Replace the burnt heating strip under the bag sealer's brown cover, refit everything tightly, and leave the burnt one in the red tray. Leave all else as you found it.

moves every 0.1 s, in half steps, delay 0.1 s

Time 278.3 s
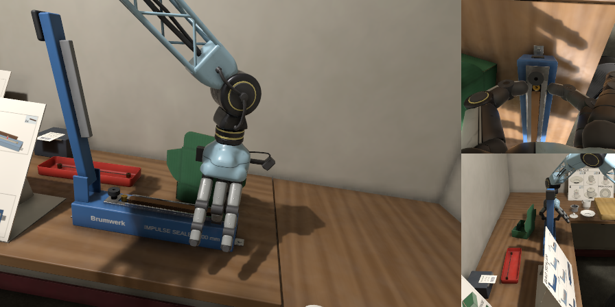C520 R501585396501600502489502401033t500470658i530625657m500526660r470625657e415450354

R548502492m500501501
R548500489t500502499
R518500501m500501501
R485500520500498500500t500505498
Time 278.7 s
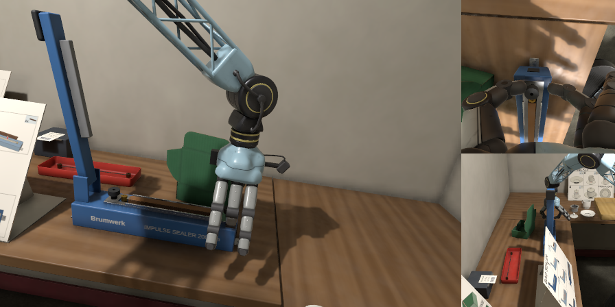C520 R509586395500600500490500401037t500467659i530625657m500527660r470625657e420453356

R475500523500478500500
R489500512500456500500e502492493
R503498500500434500500t500501500e519484485
R502500499501422502500t500499500
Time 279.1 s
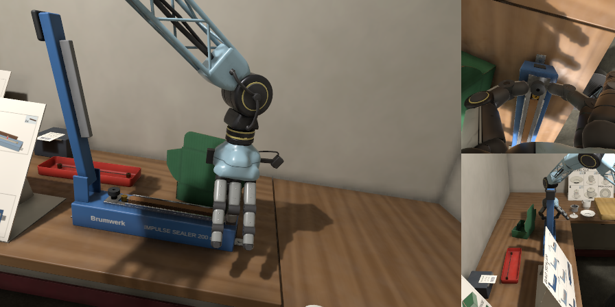C520 R506586398500600500511500401033t500471657i530625657m500527661r470625657e420453356

R498500501501432502500
R502500499502454499500t500501500m500498499
R498498501502478499500t500505500m500494499
R499500498500494500500t500508501m500491500
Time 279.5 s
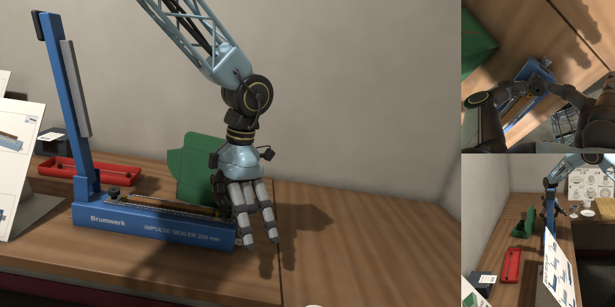C520 R506586398501600500552500415033t500471658i530625657m500527660r470625657e425449352

Rt500511500m500489500
R500500500t500501499i500499500m500497499r500499501
Rt500506495i500495504m500487492r500495504
Rt500513491i500493506m500476484r500493506
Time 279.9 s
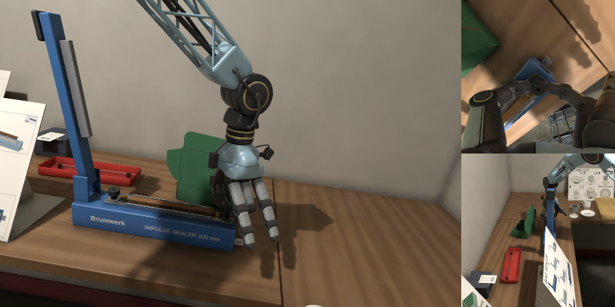C520 R506585398500600500553500415023t500476658i530624658m500522661r470624657e425449351

Rt500517489i500492506m500471480r500492506
Ri500492506m500473483r500492506
Rt500519490i500492506m500471482r500492506
Ri500492505r500492505
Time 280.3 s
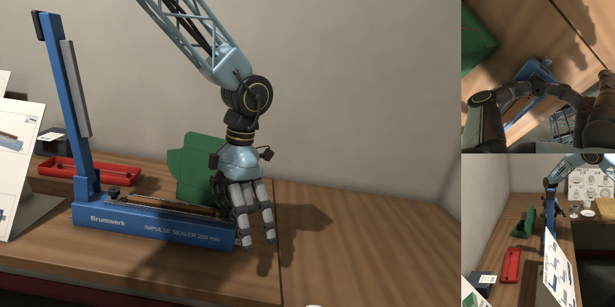C520 R506586398500600500552500415019t500477656i530615665m500520658r470615664e425449351

Ri500492505r500492505
Ri500492505r500492505
Ri500492505m500470482r500492505
Ri500492505r500492505
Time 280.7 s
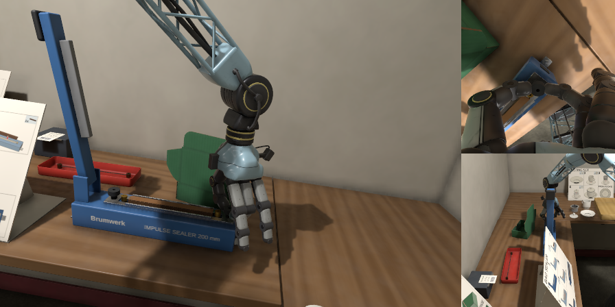C520 R506586398500600500552500415019t500478657i530605671m500520659r470606671e425449351

Ri500491504r500491504
R500496500
Ri500495502r500495502
hold
hold
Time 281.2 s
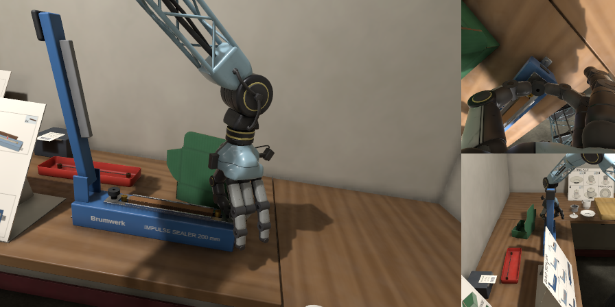C520 R506586398500600500552500415019t500478657i530595676m500520659r470595676e425449351

R500496500500514500500
R500496500500528500500
R500496500500536500500
R500496500500536500500
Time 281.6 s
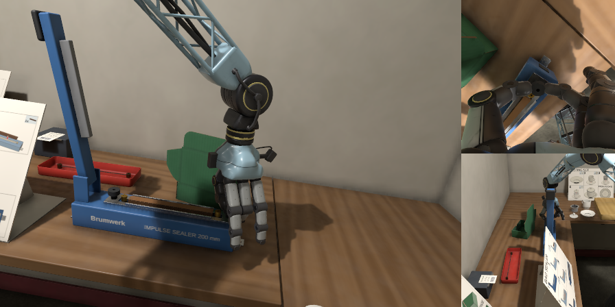C520 R506586398500600500541500409019t500478657i530594676m500520659r470595676e424450352

R500496500500536500500
R500496500500536500500e483512511
R499496498500538500500
R499496498500538500500
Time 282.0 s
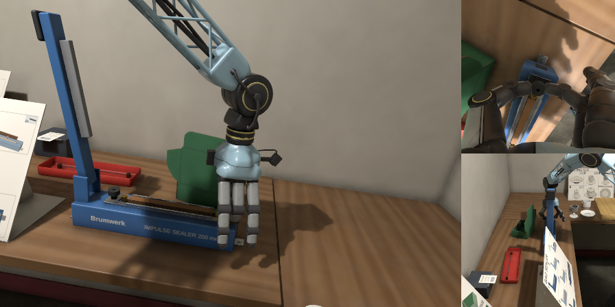C520 R506586398500600500516500401019t500478657i530594676m500520659r470595676e421452354

R500498500500536500500
R500496500500536500500
R499496498500536500500
R499498498500536500500
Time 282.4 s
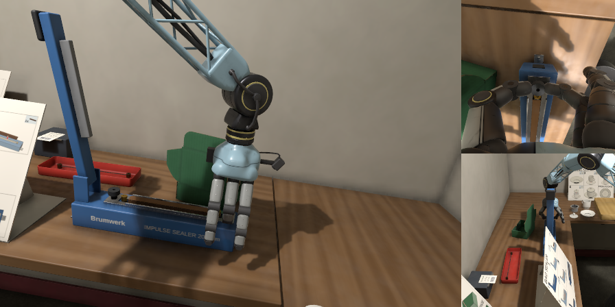C520 R506586398500600500489500401019t500478657i530594676m500520659r470595676e419454357

R499498498500536500500
R500496500500538500500
R500496500500538500500
R499496498500536497500
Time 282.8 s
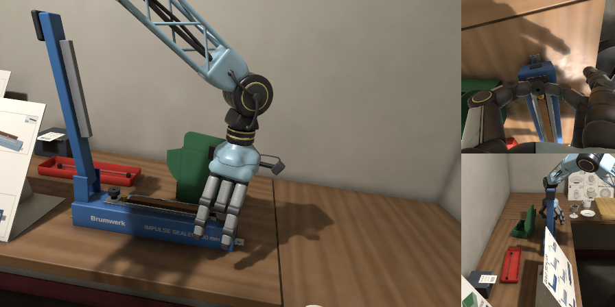C520 R506586398500600500463500407019t500478657i530594676m500520659r470595676e417456358

R499496498500536497500
R499498498500536500500e484514513
R500498500500536500500
R500496500500534500500
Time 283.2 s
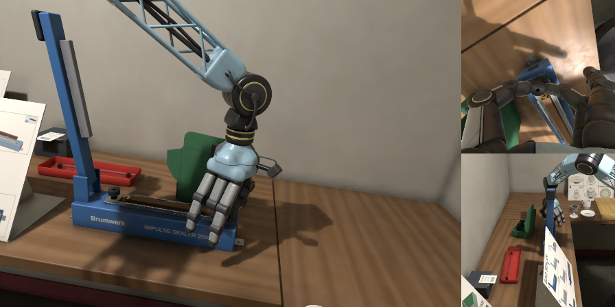C520 R506586398500600500441500420019t500477657i530594676m500520659r470595676e414459361

R499496498500522500500
R500498500500510500500
hold
hold
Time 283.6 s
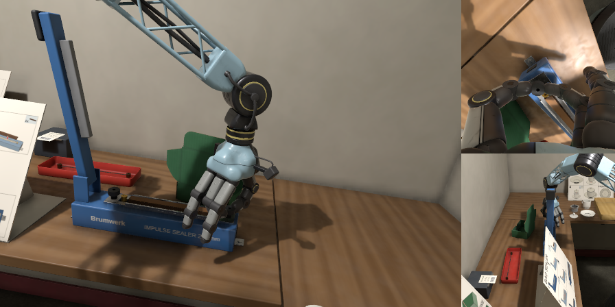C520 R506586398500600500430500428019t500477657i530594676m500520659r470595676e412461362

Rt500514493m500476487
Rt500505498m500491497
Rt500499500m500499500
Rm500500499
Rt500499499m500500499
Rm500500499
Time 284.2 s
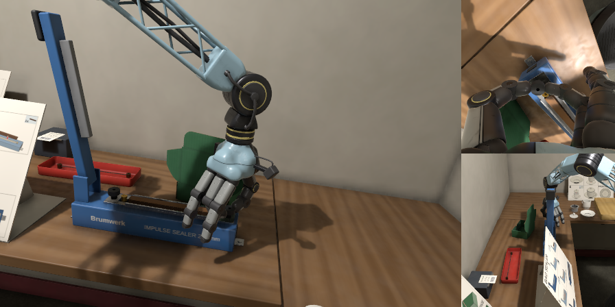C520 R506585398500600500430500428023t500476658i530594676m500521661r470595676e412460362

Rt500498499m500502499
Rt500495500i500510495m500504500r500510495
Ri500517491m500505500r500517491
Rt500497500i500517491m500503500r500517491
R500500497500494500500t500500501i500516490m500501500r500516489
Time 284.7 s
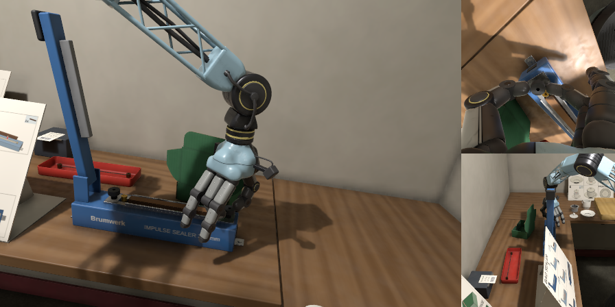C520 R506585398500600500430500428030t500472657i530602673m500525660r470603672e412460362

R500500497500468500500i500514489r500514489
R500498500500438500500i500512491r500511491
R500498500501416502500
R500498500501408502500i500504497r500504497
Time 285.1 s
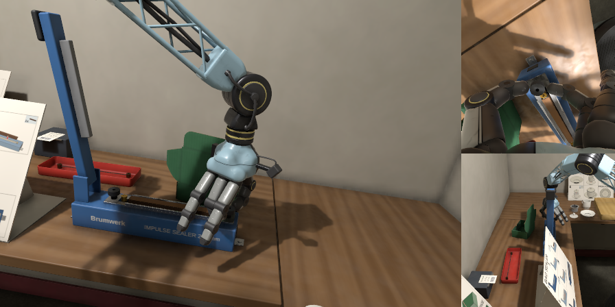C520 R506586398500600500448500414032t500471658i530620660m500526660r470621660e414458360

R502500499500406500500i500501499e530474476
R500498500500406500500
R500498500501412502500
R503498500501422502500
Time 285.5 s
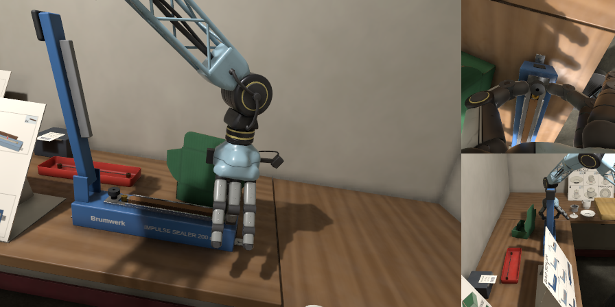C520 R506586398500600499514499401032t500472658i530624657m500526660r470625657e421452355

R503500500500444500500t500503500m500497500
R498500501500472500500t500507500m500493500
Rt500510500m500490500
Rt500501499m500498499
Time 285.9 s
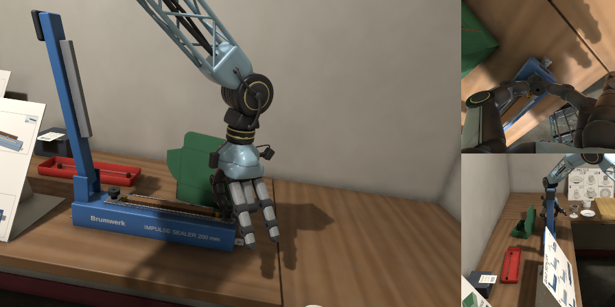C520 R506585398500600500553499415027t500474658i530624657m500524660r470625657e425449351

Rt500506495i500496503m500489493r500496504
Rt500513491i500493506m500477485r500493506
Rt500518489i500492506m500471481r500493506
Ri500492506m500473483r500492506
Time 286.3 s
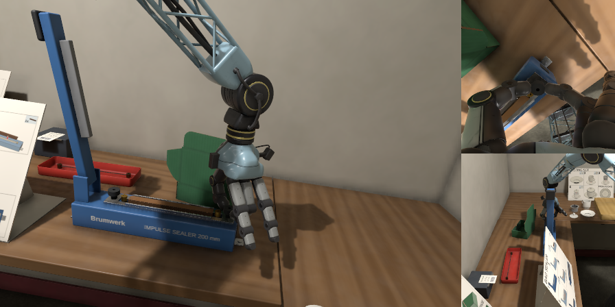C520 R506586398500600500553500415021t500476657i530621660m500521659r470622659e425449351

Rt500519490i500492506m500471483r500492506
Ri500492505r500492506
Ri500492505r500492505
Ri500492505r500492505
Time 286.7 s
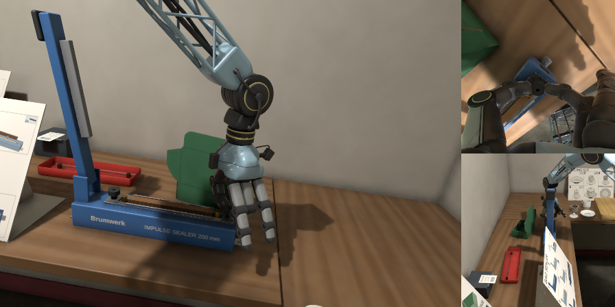C520 R506586398500600500553500415020t500477657i530612667m500520658r470613667e425449351

Ri500492505r500492505
R500498500502506499500i500492505r500492505
R500498500500520500500i500491504r500493504
R500498500500532500500e484510513
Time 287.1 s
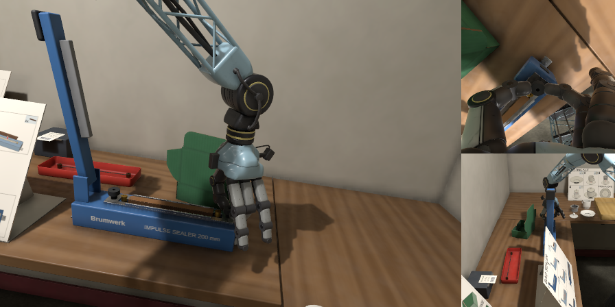C520 R506586398500600500551500414020t500477657i530602673m500520659r470603673e425449351

R500498500500536500500i500495502r500498501
R500498500500536500500
R502498499500536500500
R500498500500536500500
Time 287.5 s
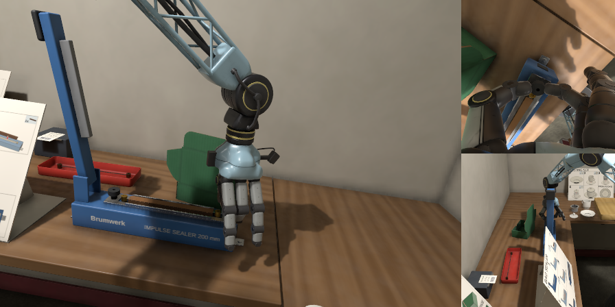C520 R506586398500600500529500404019t500477657i530595676m500520659r470599675e422451354

R499498498500538500500
R499498498500538500500
R500498500500538500500
R502498499500536500500
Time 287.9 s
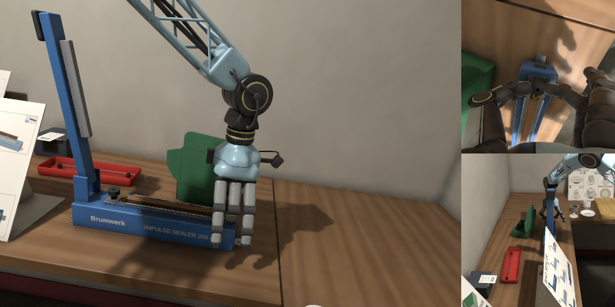C520 R506586398500600500503500400019t500477657i530595676m500520659r470599675e420453356

R500498500499536498500
R500498500499536498500
R500498500500538500500
R502498499500538500500e486514511
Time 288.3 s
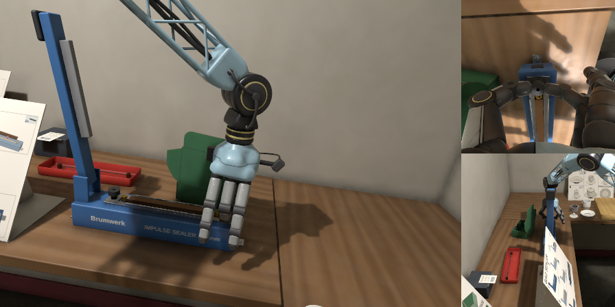C520 R506586398501600500477500403019t500477657i530595676m500520659r470599675e417455358

R502498499500538500500
R499498498500536500500
R499498498500536500500
R499498498500538500500
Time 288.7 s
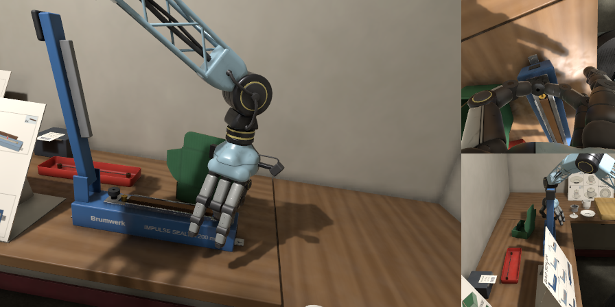C520 R506586398500600500452500412019t500477657i530595676m500520659r470599675e415458360

R500498500500538500500
R500498500500532500500
hold
hold
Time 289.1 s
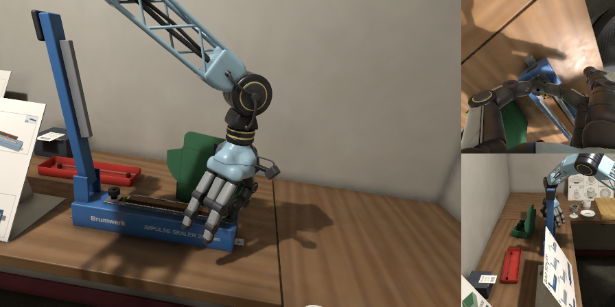C520 R506586398500600500432500426019t500477657i530595676m500520659r470599675e413460361

hold
Rt500511495m500483492
Rt500501500m500498500
Rt500499500m500499500
Rm500500499
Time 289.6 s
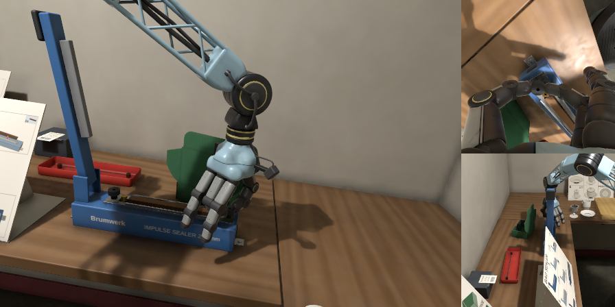C520 R506585398500600500431500428021t500476658i530595676m500521660r470599675e412460361

Rt500499499
Rm500500499
Rt500496499m500503499
hold
Rt500496500m500503500
Rt500499500i500511494r500510494
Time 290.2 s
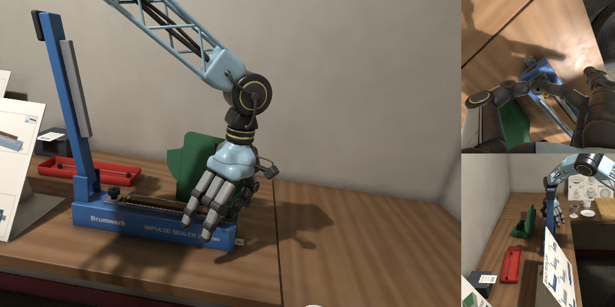C520 R506585398500600500431500428028t500473657i530595676m500524659r470599675e412460362

R499500498500490500500t500500501i500520489m500501501r500515491
R499500498500464500500i500520489m500501501r500516490
R502498499500440500500i500515490r500514490e516484487
R502498499500422500500i500512491r500510492
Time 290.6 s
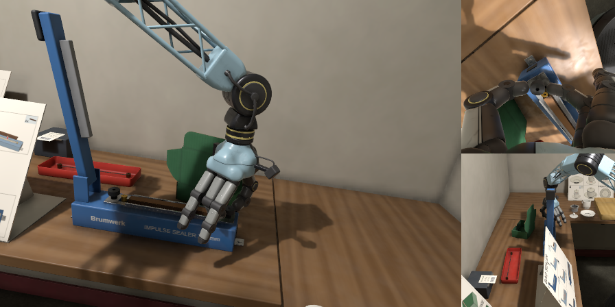C520 R506585398500600500439500421031t500471658i530612667m500525660r470612667e413459361

R502498499500418500500i500509493r500508493
R500500500501432502500i500506495r500506495
R501500502501456502500t500503500i500502498m500498500
R500500500500478500500t500506500m500494500
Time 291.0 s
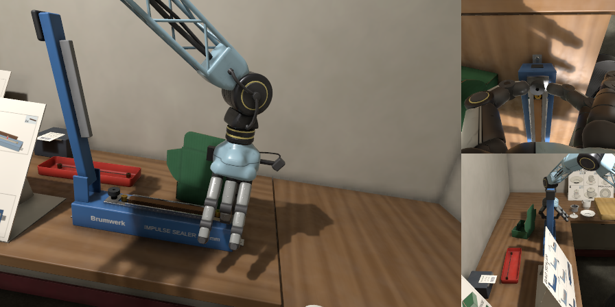C520 R506585398500600500489500401031t500472658i530624658m500526660r470623659e418454357

Rt500509500m500491500
Rt500500499m500499500
Rt500505496i500501499m500491495r500498502
Rt500512492i500498502m500480487r500495505
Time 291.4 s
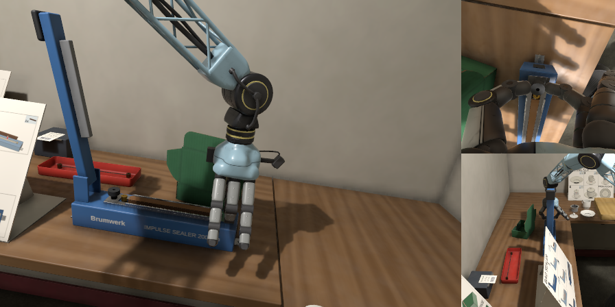C520 R506585398500600500499500400023t500475659i530622660m500522661r470625657e419453356

Rt500519489i500494505m500471481r500491508
Ri500492506m500473483r500491507
Rt500520490i500491506m500472483r500492506
Ri500493505r500492506
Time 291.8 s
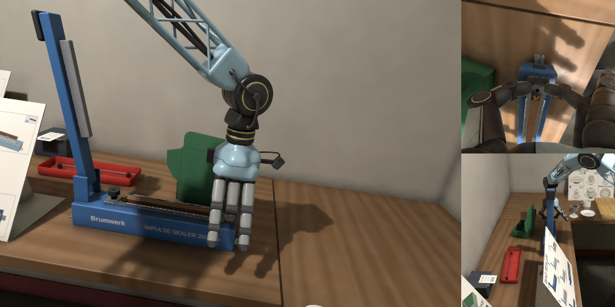C520 R506586398500600500498500400020t500476657i530616664m500519658r470617664e419454356

Ri500492505r500492505
Ri500492505r500492505
hold
R499498498500504500500i500494503m500471483r500494503
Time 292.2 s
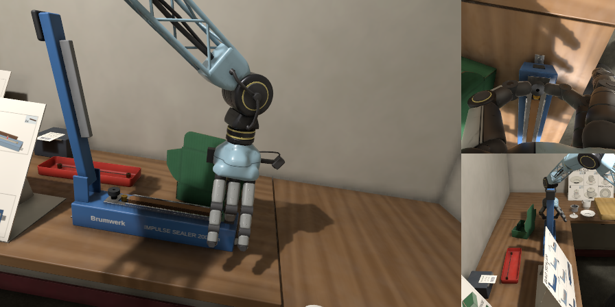C520 R506586398500600500498500400020t500477657i530606671m500520659r470607670e419454356

R499498498500516500500i500495502r500494503
R499498498500528500500
R500498500500534500500i500495502r500494503
R500498500500534500500i500495502
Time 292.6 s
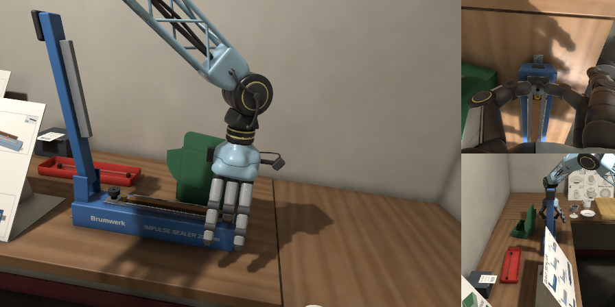C520 R506585398500600500487500401019t500477657i530599674m500519659r470601674e418454357

R500498500500534500500
R500498500502536499500r500497501e483514511
R500498500502536499500
R499498498500534500500
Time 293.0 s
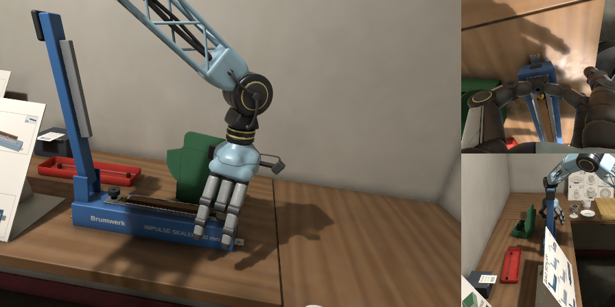C520 R506585398500600500464500407019t500477657i530595676m500520659r470596676e416457359

R499498498500524500500
R500498500500516500500
R500498500500514500500
R502498499500514500500
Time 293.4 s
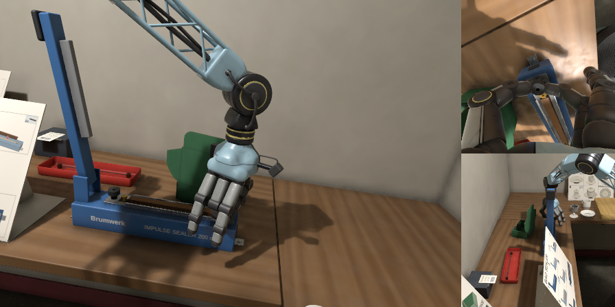C520 R506585398500600500448500414019t500477657i530595676m500520659r470595676e414458360

R500498500500514500500
R500498500500514500500
R500498500500514500500
R499498498500514500500
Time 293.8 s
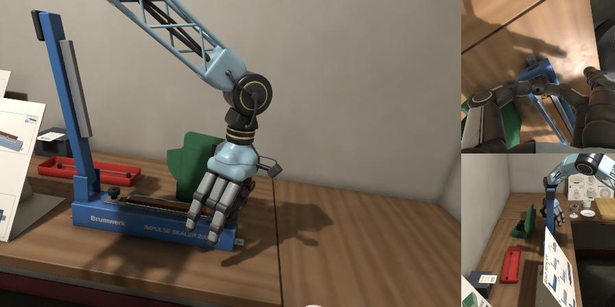C520 R506585398500600500441500419019t500477657i530595676m500520659r470595676e413459361

R500500500500496500500
hold
hold
hold
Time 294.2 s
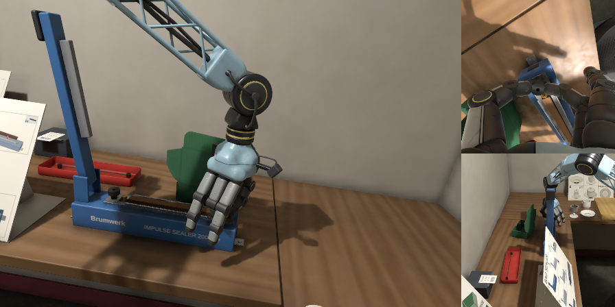C520 R506585398500600500443500418019t500477657i530595676m500520659r470595676e413459361

hold
R500500500500514500500
R499502498500526500500
R499502498501532502500
R499502498501530502500
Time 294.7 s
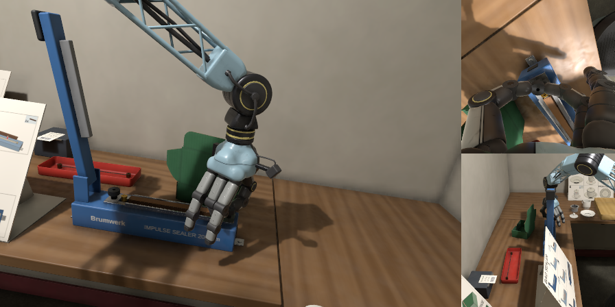C520 R506585398500600500436500423019t500477657i530595676m500520659r470595676e413460361

R498502501500524500500
hold
R495502504500508500500
R495500504500506500500
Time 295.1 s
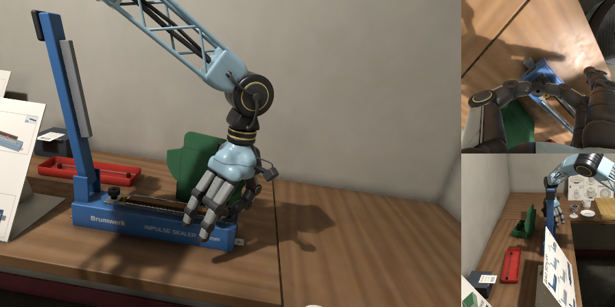C520 R506586397500600500425500434019t500478657i530595676m500519659r470595676e412461362

R495500504500506500500
R494502505500506500500
hold
hold
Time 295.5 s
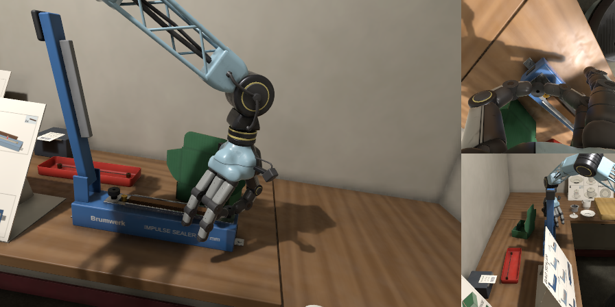C520 R506586397499600500423500436019t500478657i530595676m500519659r470595676e412461362

hold
R500500500500500500500
hold
hold
R497500503
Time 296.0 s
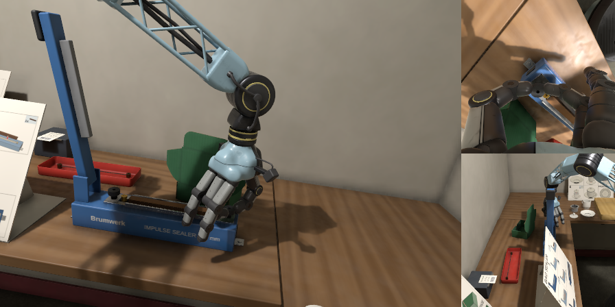C520 R506585397499600500423500436018t500478657i530595676m500519659r470595676e413461362

R500500500500500500500
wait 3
Rt500513493m500479489
Rt500504498m500493497
Rt500499500m500499500
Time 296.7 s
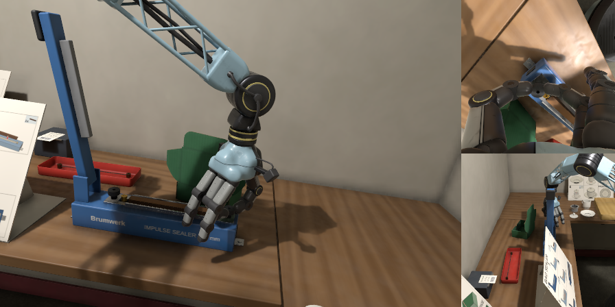C520 R507585397499600500424499435018t500478657i530595676m500519659r470595676e413461362

Rm500499500
Rt500499500m500500499
Rm500500499
Rt500497500m500502500
Rt500494500i500511494m500505500r500511494
Rt500494500i500520489m500506501r500519489
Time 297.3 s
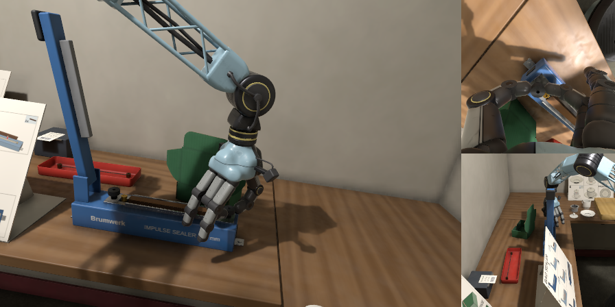C520 R507585397499600500423500436024t500475657i530595676m500522659r470595676e413461362

Rt500497500i500520488r500520488
Ri500515490m500502500r500518488
Ri500512491r500513491
R498500501m500499500
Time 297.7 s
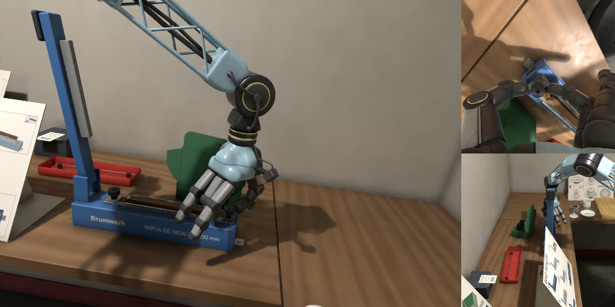C520 R507586397499600500423500436033t500471657i530616663m500527660r470618663e413461362

R495500504500496500500i500506495r500504496
R494500505501492502500r500502498
R495500504503484503500
R500500500502478506500i500501499
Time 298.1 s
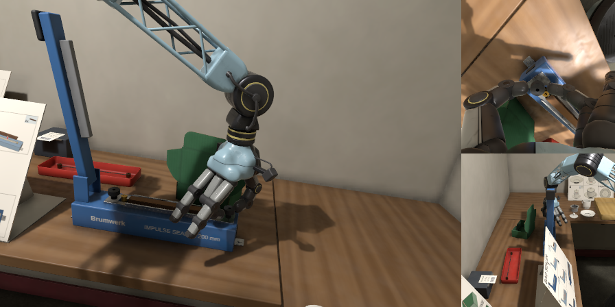C520 R506586398498600501426499433033t500471657i530624658m500526660r470624658e413461362

R502500499505470509500
R502500499506466511500
R502498499506466511500
R500498500503466510500
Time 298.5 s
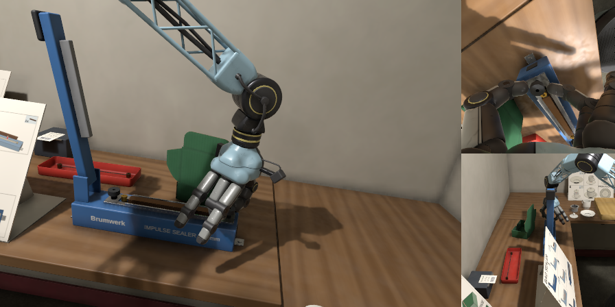C520 R506586398492600503443498418033t500471657i530624657m500526660r470625657e419458359

R500500500503466510500
R500500500505466509500
R501498502506464511500
R501498502506464511500
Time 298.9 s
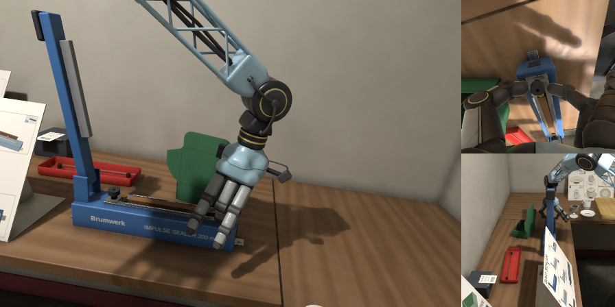C520 R505586398485599502465497406033t500471657i530624657m500526660r470625657e426457357

R502500499504466512500
R500500500505468509500e526506497
R500500500503470507500
R500500500503474507500
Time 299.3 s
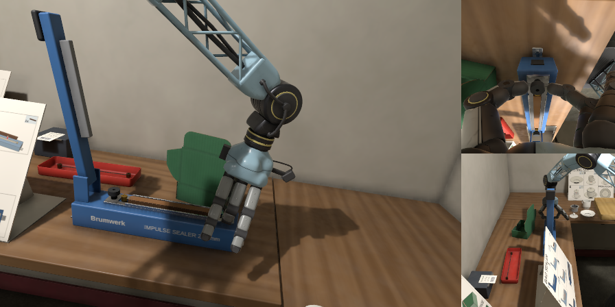C520 R505586398478597501490498401033t500471657i530624657m500526660r470625657e432457356

R500500500502480506500
R502500499501488504500
R498498501501494502500
R500500500501498502500
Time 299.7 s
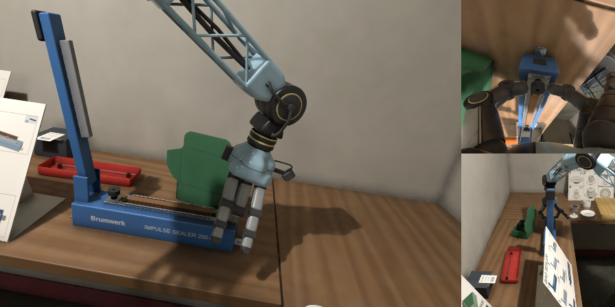C520 R505586398474597498503499400033t500471657i530624657m500526660r470625657e436458355

hold
hold
hold
hold
hold
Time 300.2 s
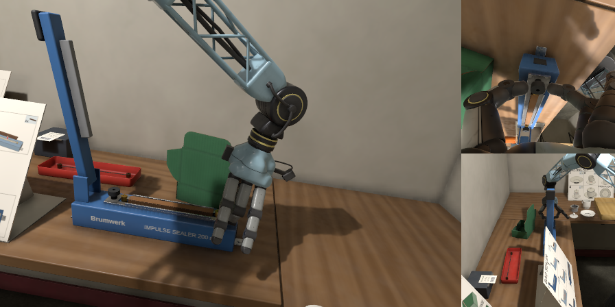C520 R505586398474597499503500400033t500471657i530624657m500526660r470625657e436458355

hold
hold
hold
R500502500
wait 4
Rt500502500m500499500
Rt500505500m500495500
Rt500509500m500492500
